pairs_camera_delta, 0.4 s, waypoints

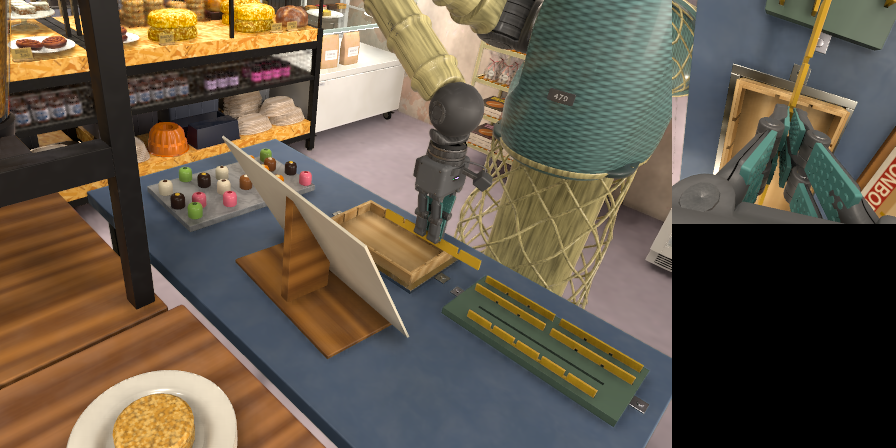R 175 9 947, -8 84 54, -71 33 -62, 3. Camera 586, 10 -84 -54

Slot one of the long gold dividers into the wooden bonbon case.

position x=-51 y=-35 z=+58 rotation rx=+0.5 ry=+0.2 rz=+0.3 grip=-3
